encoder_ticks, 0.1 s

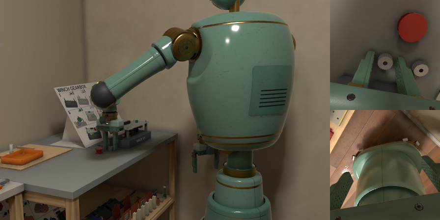R joints 4 2 -42 90 34 -107 76, 282 -39 683, 0 0 -100, 0 -100 0, 110. L joints 20 57 -32 102 87 -101 6, 390 386 815, 0 0 -100, 79 61 0, 34. Torso joints 363. Base. Camera -1011 868 1202, 87 -47 -15, -47 -88 0
2099,2070,1565,3075,2440,834,2917,110,2279,2697,1679,3205,3035,904,2118,34,363,0,0,2048

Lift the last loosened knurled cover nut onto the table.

2099,2070,1565,3075,2440,834,2917,110,2279,2697,1679,3205,3036,903,2118,36,363,0,0,2048
